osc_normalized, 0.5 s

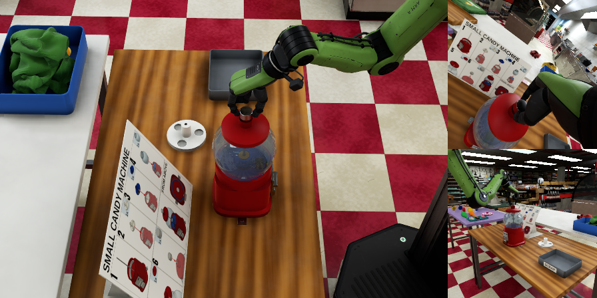R 515 -282 324, 0 0 -100, 88 -47 0, 15, tips 15 26 125, 15 67 126, 7 45 69, -10 41 62. Base. Camera 993 612 1406, -27 -58 -77, -91 42 1

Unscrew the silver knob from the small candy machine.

[0.000, 0.000, 0.000, 0.000, 0.000, 0.000, 0.99, -0.039, 0.033, 0.001, 0.045, -0.021, -0.002, 0.000, 0.000, 0.000, 0.000, 0.000, 0.000, 0.000, 0.000, 0.000]
